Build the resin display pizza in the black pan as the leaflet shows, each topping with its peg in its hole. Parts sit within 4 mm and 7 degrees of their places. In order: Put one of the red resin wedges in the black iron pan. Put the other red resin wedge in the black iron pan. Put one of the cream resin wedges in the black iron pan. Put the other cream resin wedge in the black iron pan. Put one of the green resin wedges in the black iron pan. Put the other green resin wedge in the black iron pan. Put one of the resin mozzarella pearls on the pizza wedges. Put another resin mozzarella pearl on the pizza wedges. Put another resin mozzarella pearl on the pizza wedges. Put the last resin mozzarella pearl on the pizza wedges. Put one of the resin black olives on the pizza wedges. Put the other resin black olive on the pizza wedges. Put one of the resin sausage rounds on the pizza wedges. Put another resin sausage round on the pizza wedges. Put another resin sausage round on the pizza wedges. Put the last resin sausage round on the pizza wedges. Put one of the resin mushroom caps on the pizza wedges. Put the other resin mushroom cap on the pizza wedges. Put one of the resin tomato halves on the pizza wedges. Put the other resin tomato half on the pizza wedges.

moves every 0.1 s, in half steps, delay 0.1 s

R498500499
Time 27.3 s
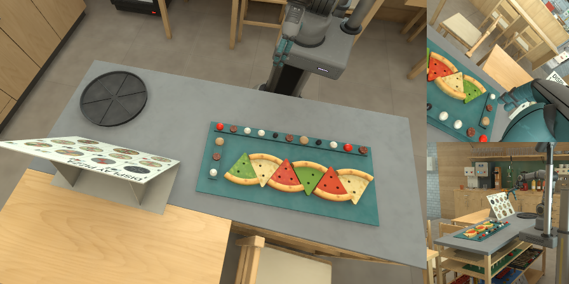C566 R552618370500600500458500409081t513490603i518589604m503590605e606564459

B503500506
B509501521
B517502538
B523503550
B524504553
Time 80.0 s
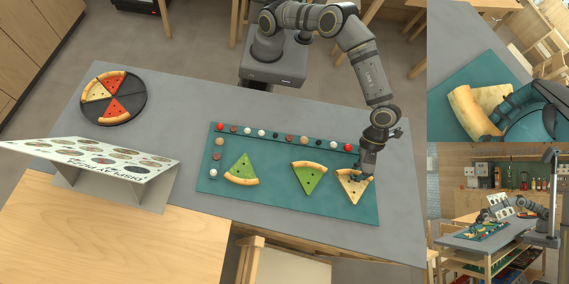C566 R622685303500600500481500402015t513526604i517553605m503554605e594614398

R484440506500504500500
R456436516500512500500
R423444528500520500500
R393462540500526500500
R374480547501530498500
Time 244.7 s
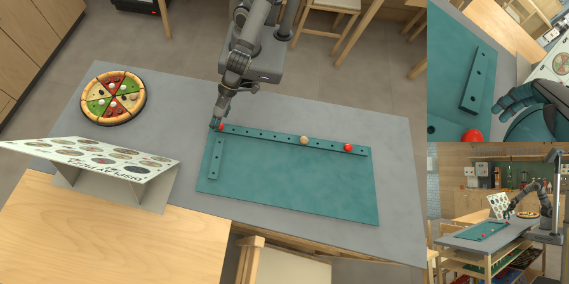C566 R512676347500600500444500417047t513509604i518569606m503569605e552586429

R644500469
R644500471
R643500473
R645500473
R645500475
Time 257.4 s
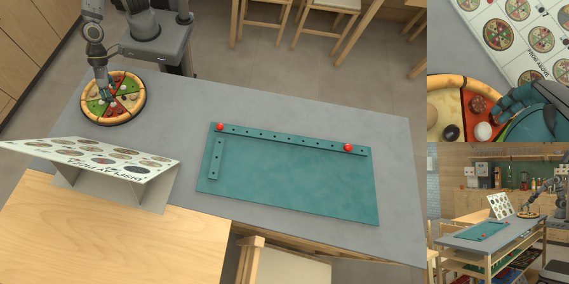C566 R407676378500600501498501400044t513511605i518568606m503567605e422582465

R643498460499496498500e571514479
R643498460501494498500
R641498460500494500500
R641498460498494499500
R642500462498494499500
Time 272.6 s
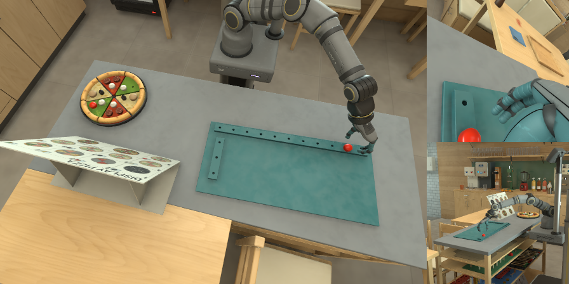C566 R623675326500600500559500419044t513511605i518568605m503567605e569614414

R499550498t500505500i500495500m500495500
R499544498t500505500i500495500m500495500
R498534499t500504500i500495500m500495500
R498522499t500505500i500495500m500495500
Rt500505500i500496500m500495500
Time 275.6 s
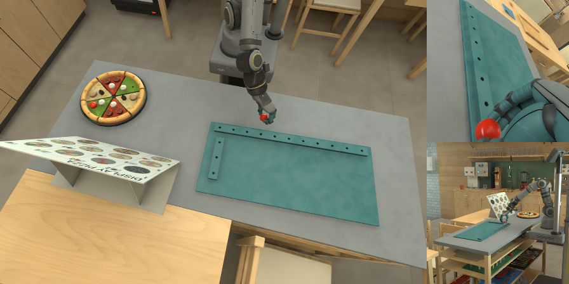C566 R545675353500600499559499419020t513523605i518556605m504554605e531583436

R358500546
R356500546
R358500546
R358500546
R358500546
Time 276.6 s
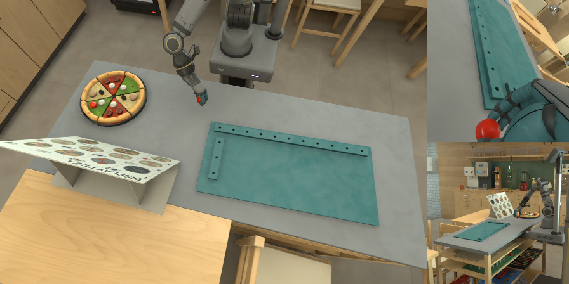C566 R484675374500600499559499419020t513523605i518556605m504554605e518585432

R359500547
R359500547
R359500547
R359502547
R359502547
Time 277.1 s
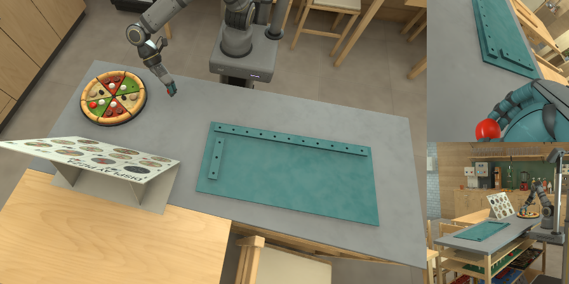C566 R457675383500600500559500419020t513523605i518556605m504554605e508592423

R359502547
R361502547e400578494
R362504545e396588507
R376512541
R399524533
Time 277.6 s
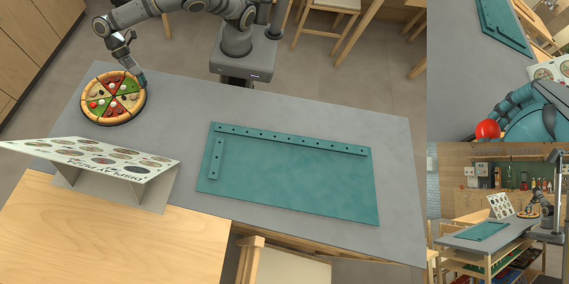C566 R426675394501600500559500419020t513523605i518556605m504554605e483611421

R433528524
R463520512
hold
hold
hold
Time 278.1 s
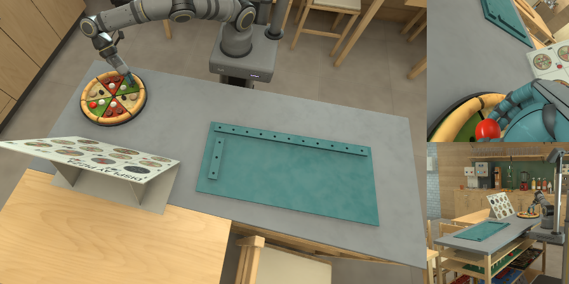C566 R417679397500600500559500419020t513523605i518556605m504554605e475619424

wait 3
R502498499
hold
R502500499
hold
hold
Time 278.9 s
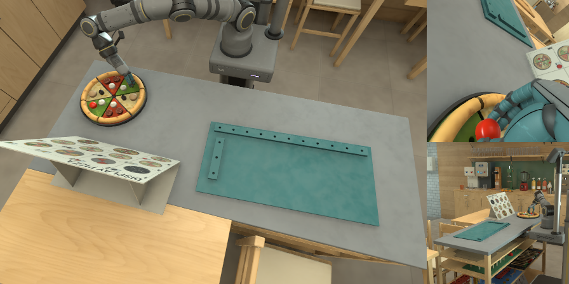C566 R417679397500600500559500419020t513523605i518556605m504554605e476618424

hold
R500512500
R499522502
R499528502t502513496m500494498
R500526500
R500522500
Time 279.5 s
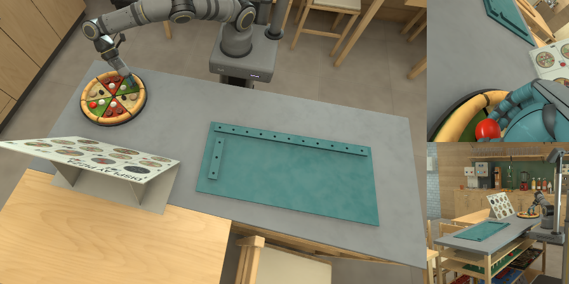C566 R417683397500600500559500419020t513523605i518556605m504554605e475619424

R500516500
R500514500
R498512499
hold
hold
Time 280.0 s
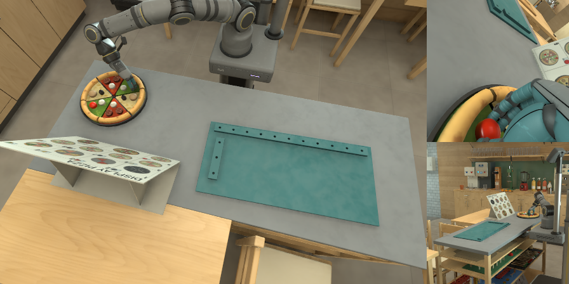C566 R417686397500600500559500419019t514522604i518555605m503553605e475621424

hold
R500500500t500507498i500495499m500498499
Rt499500500i500499500m500499500
R500498500t500499500i500501500m500501500
R500496500t500499500i500502500m500502500
R500490500t500498500i500503500m500503500
R500480500t500498500i500503500m500503500
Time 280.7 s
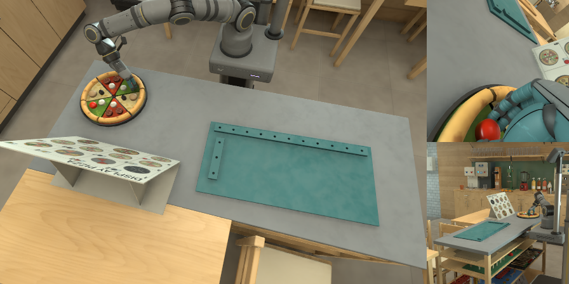C566 R417685397500600500559500419023t514520605i518557605m503555605e475621424

R500464500t500492500i500508500m500510500
R500450500t500488500i500513500m500514500
R500432500t499485500i500516500m500517500
R501418502i500511500
R504406516
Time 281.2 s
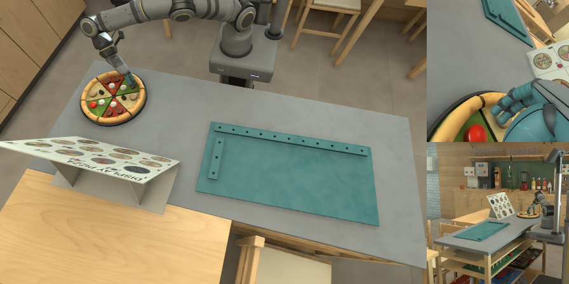C566 R417676398500600500559500419052t513507605i518572606m503571605e476617425

R509402534e515464515
R515422565
R521450587
R521478592
R521492579
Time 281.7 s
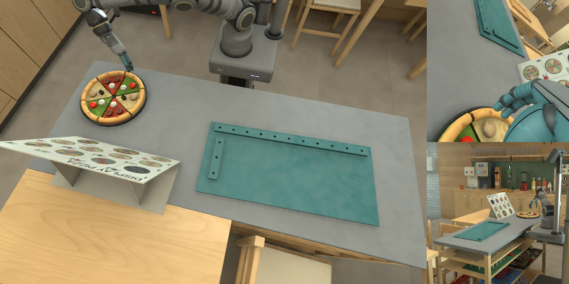C566 R419660408500600499559500419060t512503605i518575605m503575605e480608429

R515498550
hold
hold
hold
hold
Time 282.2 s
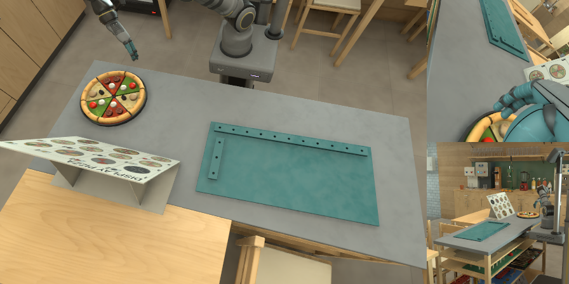C566 R422660417500600499559500419060t512503605i518575605m503575605e481606431

hold
hold
hold
hold
hold
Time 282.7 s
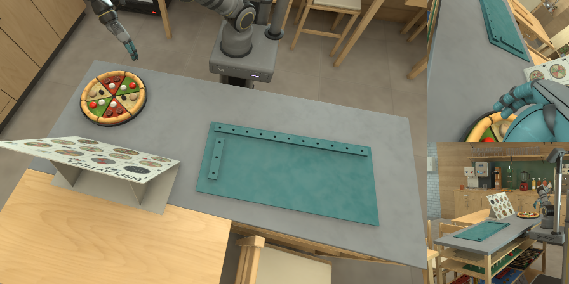C566 R422660417500600500559500419060t512503605i518575605m503575605e481606431

hold
hold
hold
hold
hold
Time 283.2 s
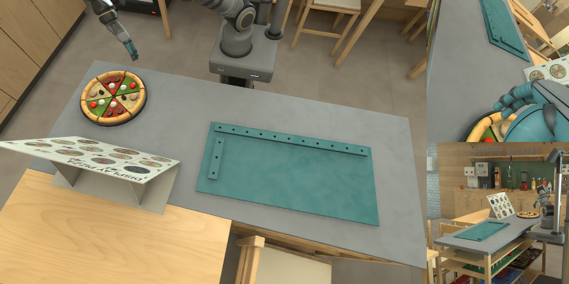C566 R422660417500600500559500419060t512503605i518575605m503575605e481606431

done
